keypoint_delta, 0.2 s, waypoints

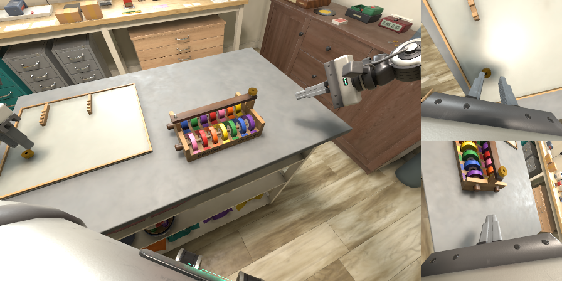R 256 311 407, -63 68 38, -30 -67 68, 0. L -501 368 280, 0 100 0, 99 0 -13, 32. Base. Head 18 52. Camera 427, 0 79 62, 100 0 0

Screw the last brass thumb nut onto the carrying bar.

R500500500 L486507497500500501500500499 B500500500 E500500
